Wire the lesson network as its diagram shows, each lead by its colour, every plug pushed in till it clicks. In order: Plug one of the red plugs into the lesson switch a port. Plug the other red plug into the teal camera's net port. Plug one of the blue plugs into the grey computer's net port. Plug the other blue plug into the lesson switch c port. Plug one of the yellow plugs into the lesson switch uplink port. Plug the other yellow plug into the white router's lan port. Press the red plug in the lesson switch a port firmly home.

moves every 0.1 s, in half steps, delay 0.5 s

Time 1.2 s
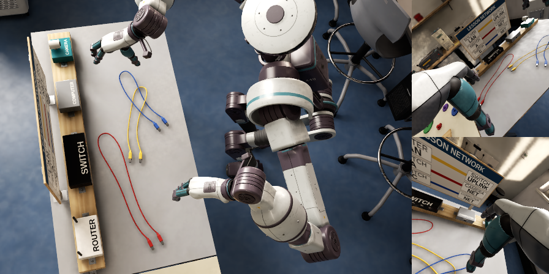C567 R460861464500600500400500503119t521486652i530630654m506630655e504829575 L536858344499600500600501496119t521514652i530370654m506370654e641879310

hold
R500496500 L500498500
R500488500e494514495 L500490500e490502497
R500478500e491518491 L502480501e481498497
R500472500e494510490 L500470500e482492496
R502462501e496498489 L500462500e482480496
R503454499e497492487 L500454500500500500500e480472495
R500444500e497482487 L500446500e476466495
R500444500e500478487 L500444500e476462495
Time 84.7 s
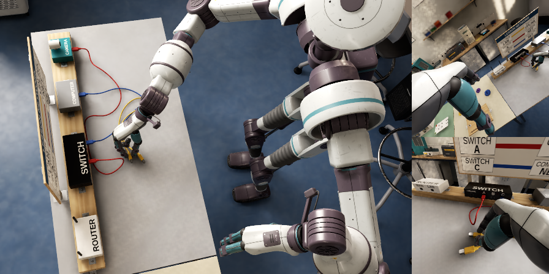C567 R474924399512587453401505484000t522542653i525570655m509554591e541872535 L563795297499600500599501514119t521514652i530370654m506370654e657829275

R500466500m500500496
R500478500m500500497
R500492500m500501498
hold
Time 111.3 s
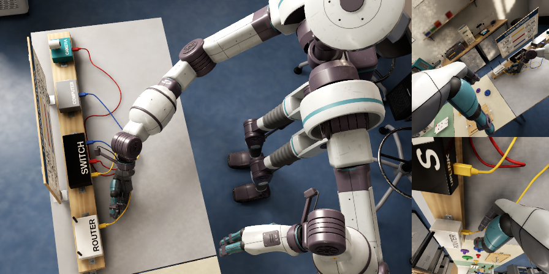C567 R467911339484506401520598502010t522537653i523580655m508554595e536877483 L563795297499600500599501514119t521514652i530370654m506370654e657829275

R514470554530462542500
R512470553530462542500
R512470553530464542500
R513472551530464542500e465436539
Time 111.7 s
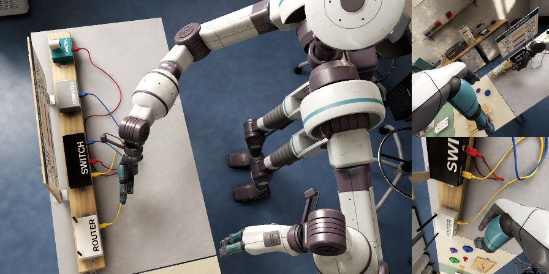C567 R474898350498517402499598517010t522537653i523579655m508555593e530872496 L563795297499600500599501514119t521514652i530370654m506370654e657829275

R513472551530464542500e468434538
R514472552531464540500e473438536
R517470551530464539500e477440533
R517472551529464541500
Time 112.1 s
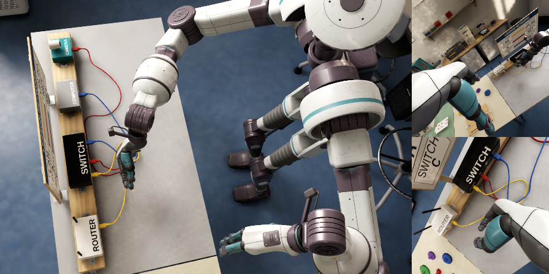C567 R478892362514540409463587533010t522537653i523579655m508555593e522861507 L563795297499600500599501514119t521514652i530370654m506370654e657829275

R517472551529464541500
R518474549530464539500
R518474549530466539500
R519478547528468538500e488444528
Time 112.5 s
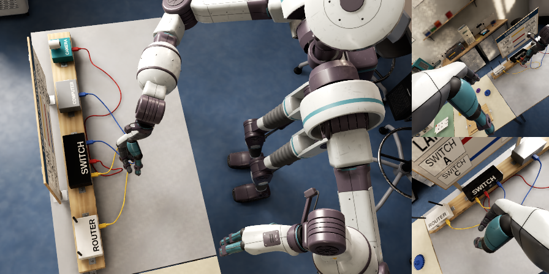C567 R481887374519564425431563536010t522537653i523579655m508555593e516848515 L563795297499600500599501514119t521514652i530370654m506370654e657829275

R517480542525472535500
R514482534522476529500
R512488526516482521500
R509492518511486514500
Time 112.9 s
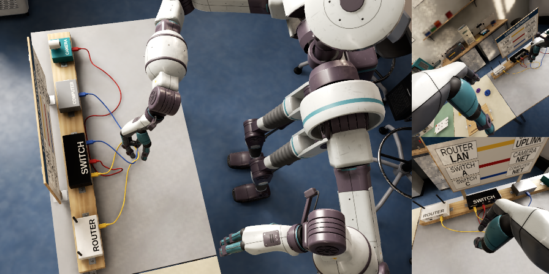C567 R485882385514583446408532524010t522537653i523579655m508555593e513836522 L563795297499600500599501514119t521514652i530370654m506370654e657829275

R504496511505492507500
R500498504
hold
hold
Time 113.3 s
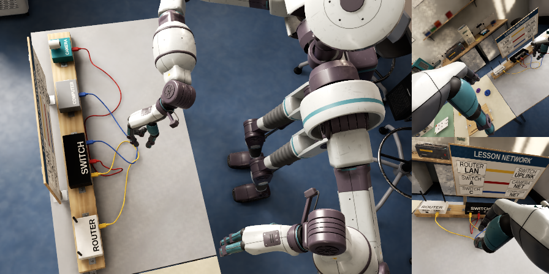C567 R488879394501593462401505509010t522537653i523579655m508555593e511827528 L563795297499600500599501514119t521514652i530370654m506370654e657829275

R491506500498510495500
R481512502495520488500
R474518503489530481500e503520490
R468520502487536478500e504522488
R464524505486542475500e505530485
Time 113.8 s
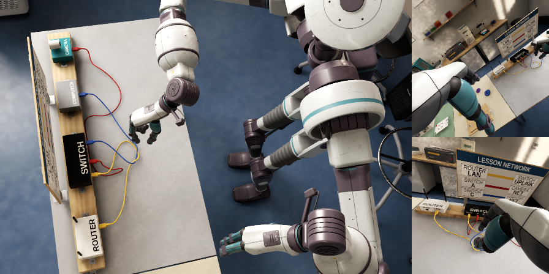C567 R488878396498594465400500504010t522537653i523579655m508555593e511825530 L563795297499600500599501514119t521514652i530370654m506370654e657829275

R462526505486544475500e508536484
R460528505486546475500e508536484
R460528505486546475500e507534481
R462528505485546472500e509534482
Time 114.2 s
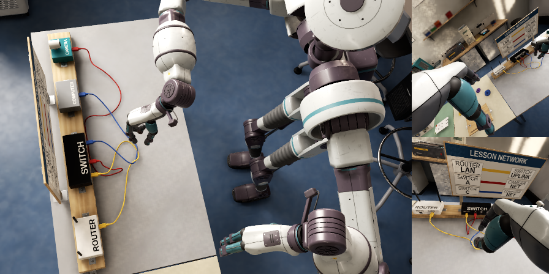C567 R485880397501592462402508517010t522537653i523579655m508555593e512827529 L563795297499600500599501514119t521514652i530370654m506370654e657829275

R462526505484546474500e509532482
R462526505484548474500e509530482
R462530504486546475500
R462528504487546473500
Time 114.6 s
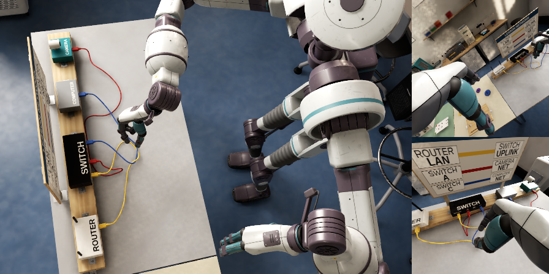C567 R477885397504587451415529544010t522537653i523579655m508555593e513834526 L563795297499600500599501514119t521514652i530370654m506370654e657829275

R462528504485546472500
R459532502484546474500
R461538498485542477500e508528475
R461544494489536481500e505522471
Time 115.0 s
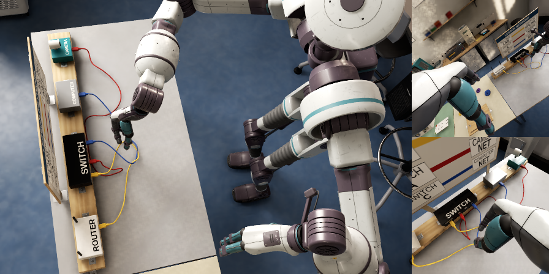C567 R469891398502580440442550565010t522537653i523579655m508555593e515841522 L563795297499600500599501514119t521514652i530370654m506370654e658829275

R461546489492528485500e504520469
R470544485496516491500
R477534488
R488518492
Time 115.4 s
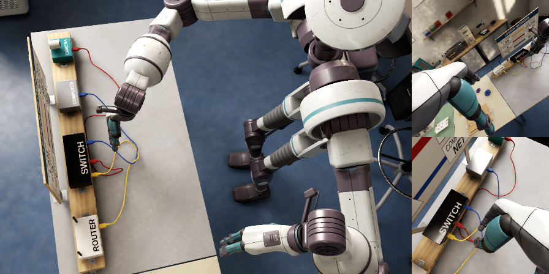C567 R460897398495573431478566572010t522537653i523579655m508555593e517849518 L563795297499600500599501514119t521514652i530370654m506370654e657829275

R496506498
hold
hold
R497504496
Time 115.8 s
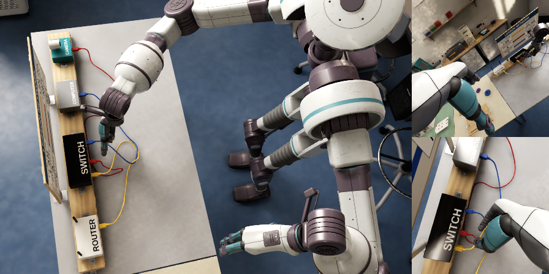C567 R452906396490569428501572569010t522537653i523579655m508555593e518853511 L563795297499600500599501514119t521514652i530370654m506370654e657829275

R495508493
R494512490
R492514489
R491516487
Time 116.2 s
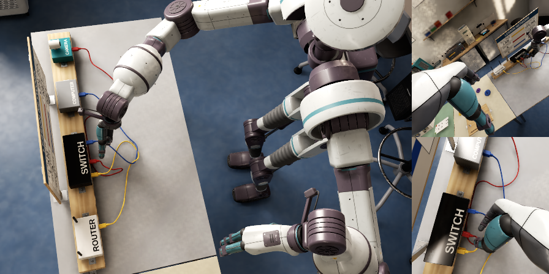C567 R451909395489569429501572569010t522537653i523579655m508555593e518854509 L563795297499600500599501514119t521514652i530370654m506370654e657829275

R491516487
R493514487
R496512487
R496510489
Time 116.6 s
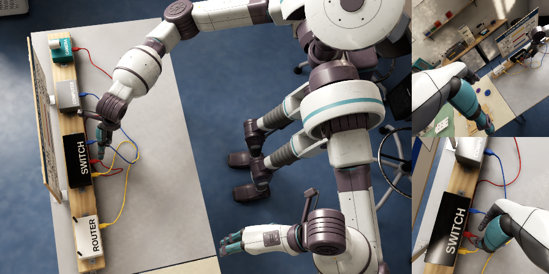C567 R450910394489569429501572569010t522537653i523579655m508555593e518854507 L563795297499600500599501514119t521514652i530370654m506370654e657829275

R496506494
hold
R498500499
hold
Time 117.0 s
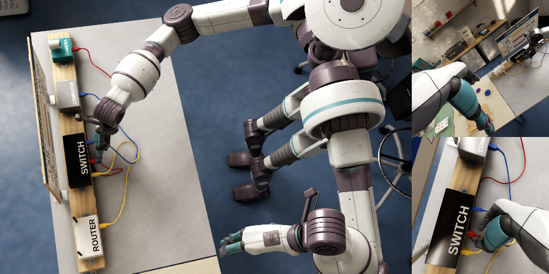C567 R448913391489569429501572570010t522537653i523579655m508555593e518855504 L563795297499600500599501514119t521514652i530370654m506370654e657829275

hold
R500502500t500502500i500499500
R501504498t499505500i500496500
Ri500496500
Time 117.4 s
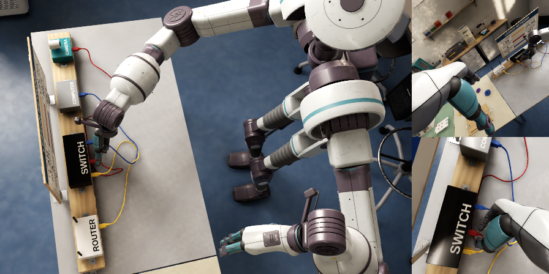C567 R447915389489569429501572569010t522537653i523579655m508555593e518855502 L563795297499600500599501514119t521514652i530370654m506370654e657829275

Rt500505500i501495500
Rt500505500i500495500
Rt500505500i500495500
R496498503t500500499i500495500
R494496504t501499500i501495500
R492494503t501502499i500499499
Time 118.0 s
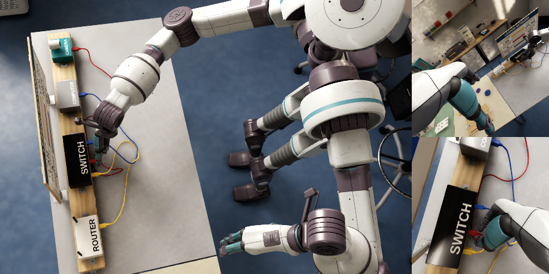C567 R448915389489569429501572570005t521540653i524576655m508554593e518855501 L563795297499600500599501514119t521514652i530370654m506370654e657829275

R493496501t502515496i502488495m500500498
R491496500t504527490i505476489m500499496
R489498499t506534486i507467484
R486496497m500500496
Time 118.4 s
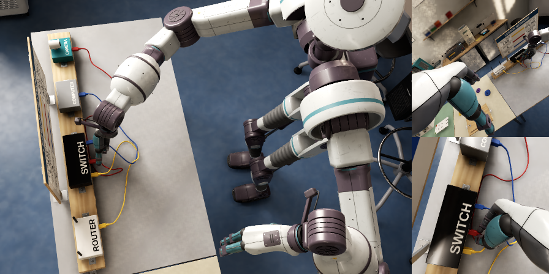C567 R448915389489569429500572569000t520544654i524571655m508554593e518855501 L563795297499600500599501514119t521514652i530370654m506370654e657829275

Rt505528488m500500496
R487496496i505468485m500500496
Rm500500496
Rm500500496
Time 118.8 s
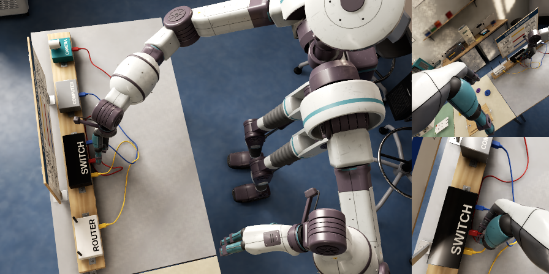C567 R447915390489569429501572570000t520549652i527571655m508554591e518855501 L563795297499600500599501514119t521514652i530370654m506370654e657829275

hold
R490496497t509527488m500500496
R492496498
R495496497
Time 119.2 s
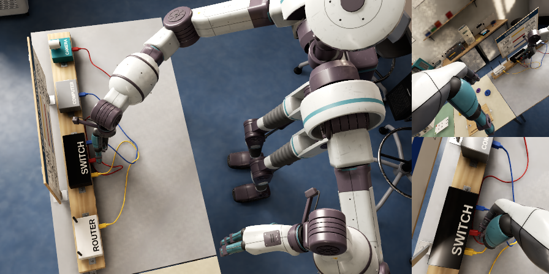C567 R446915389490570429501572570000t516552651i524570655m509554586e518855500 L563795297499600500599501514119t521514652i530370654m506370654e657829275

R493496496m500502498
R488496496
R487494496
R485494495e495490497
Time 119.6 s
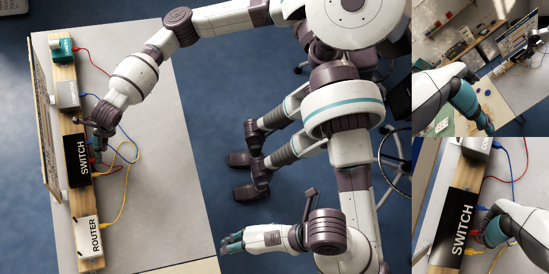C567 R446914389489570429501572570000t516552651i524571655m509554582e518855500 L564795297499600500599501514119t521514652i530370654m506370654e657829275

R482496496e495490497
R482496496e496492496
hold
hold
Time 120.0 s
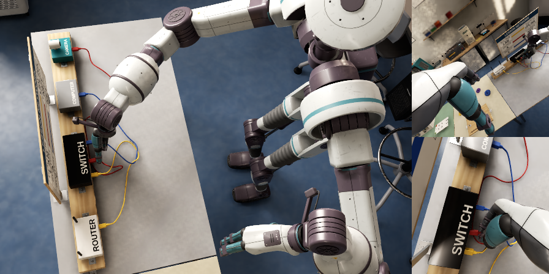C567 R446915389489570429501572570000t516552651i524571655m509556578e518855500 L564795297499600500599501514119t521514652i530370654m506370654e657829275

R492498498499500502500
R498498499t508516493i504475489m500500502
R500500500t506499500i501493497m500498508
Rt506486502i500506499m500497510
Rt506485502i499509500m500499510
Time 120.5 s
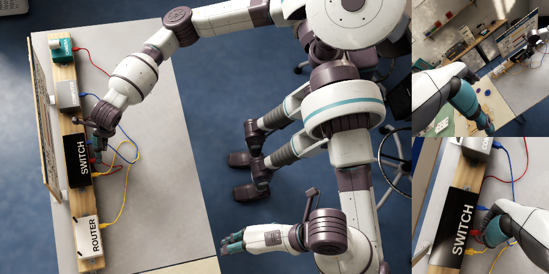C567 R446914389490570429502571570000t515553651i524572655m509556578e517854500 L564795297499600500599501514119t521514652i530370654m506370654e657829275

R500496500500500500500t505485502i499510500m500500506
R503498504i499507501
R506496505t500499501i500501501m500500503
R511486514t499502500
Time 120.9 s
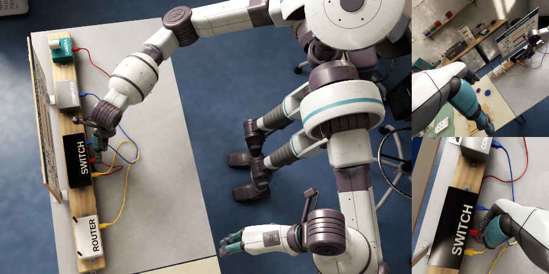C567 R447915389489570429502571570000t516551651i524571655m509555581e518854501 L563795297499600500599501514119t521514652i530370654m506370654e657829275

R516476521t499503500
R522464527
R529454528
R533434532500496500500e497480550
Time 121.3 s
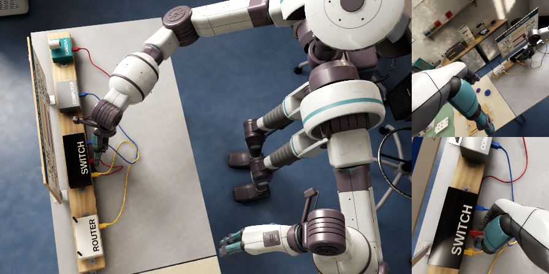C567 R447914390489570429502572570013t522535653i523581654m509554591e518854501 L563795297499600500599501514119t521514652i530370654m506370654e657829275

R539422539503492504500e495470560
R536426567507480513500e501464583
R532446597511466519500e512464606
R524460617513458522500e522462622
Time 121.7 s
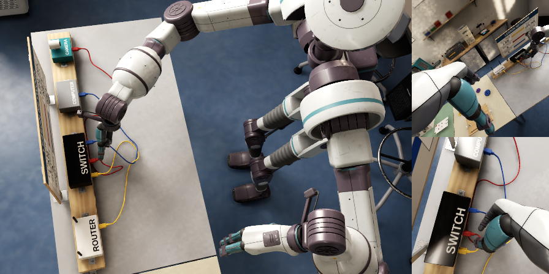C567 R451908394489570429502572570010t522537653i524580655m509554593e518854507 L563795297499600500599501514119t521514652i530370654m506370654e657829275

R521472624515454523500e531460627
R521478624514452525500e540458627
R517478623516452526500e549456625
R519480623516454526500e558454621
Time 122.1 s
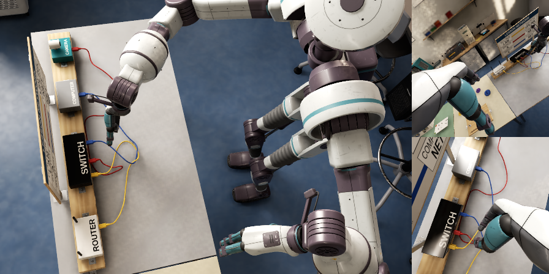C567 R459894406491571430490569572010t522537653i524580655m509554593e518849520 L563795296499600500599501514119t521514652i530370654m506370654e658829275

R520482622516454526500e568452619
R520482622514454525500e578450617
R519482623514454525500e587448613
R521482624513454527500e596446608
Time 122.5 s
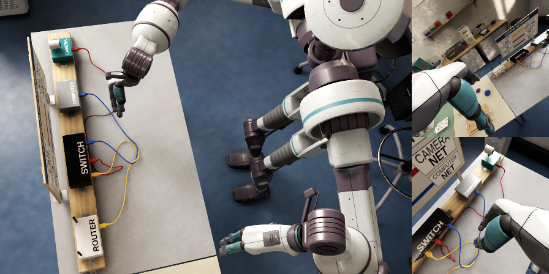C567 R463889429498577436459558570010t522537653i524580655m509554593e524841546 L563795297499600500599501514119t521514652i530370654m506370654e657829276

R520482622513454527500e603442603
R521482620513456527500e607440591
R519480614514458525500e606438579
R517484600512462521500
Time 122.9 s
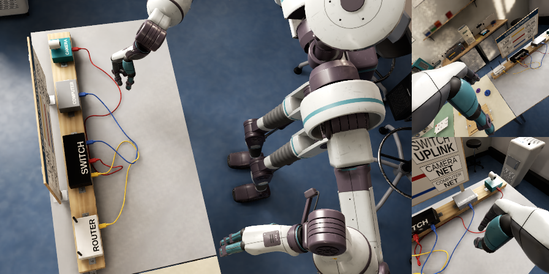C567 R468885458503585447424537554010t522537653i524580655m509554593e538831571 L563795297499600500599501514119t521514652i530370654m506370654e658829276

R514488585509468518500
R510492565506476514500
R507494548504482509500
R503496526502490505500
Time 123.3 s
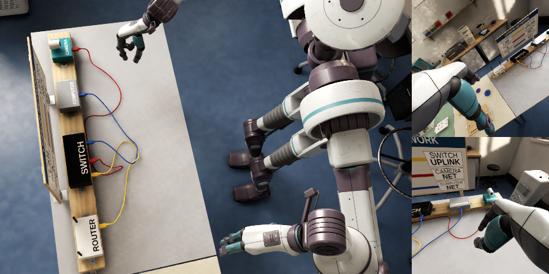C567 R472881484502591458405515528010t522537653i524580655m509554593e559819593 L563795297499600500599501514119t521514652i530370654m506370654e657829275

hold
hold
hold
R500500500
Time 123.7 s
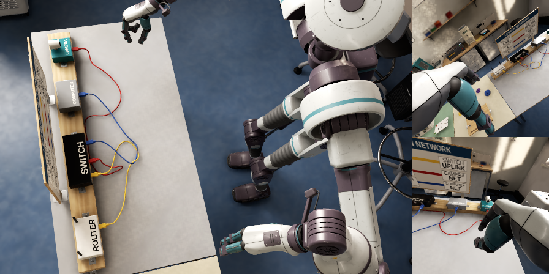C567 R475879501499594465400501507010t522537653i524580655m509554593e577809603 L563795297499600500599501514119t521514652i530370654m506370654e657829275

hold
hold
hold
hold
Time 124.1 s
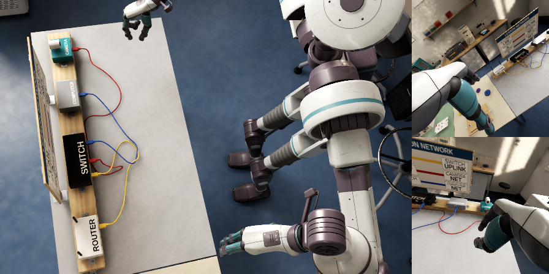C567 R475879503498594465400500504010t522537653i524580655m509554593e580807605 L563795297499600500599501514119t521514652i530370654m506370654e657829275

hold
hold
hold
hold
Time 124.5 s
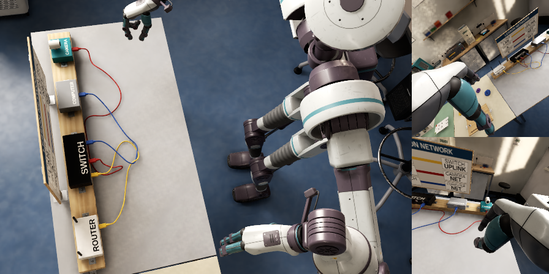C567 R475879503498594465400500504010t522537653i524580655m509554593e580807605 L563795297499600500599501514119t521514652i530370654m506370654e657829275

hold
hold
hold
hold
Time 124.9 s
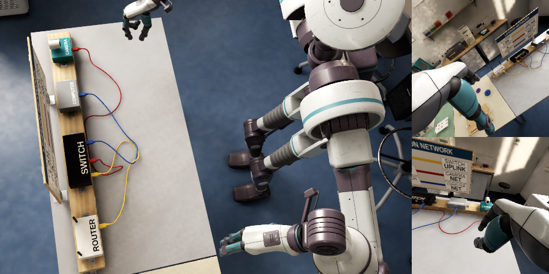C567 R475879503498594465400500504010t522537653i524580655m509554593e580807605 L563795297499600500599501514119t521514652i530370654m506370654e657829275

done
